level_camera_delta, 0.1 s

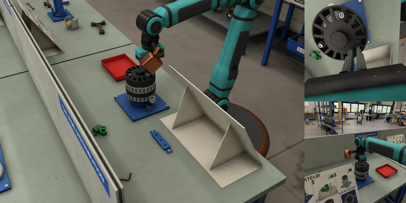R -13 707 1114, 0 100 0, 90 0 44, 9. Base. Camera 894, 0 61 79, 100 1 0

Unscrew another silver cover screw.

R500501500499535500510 B500500500
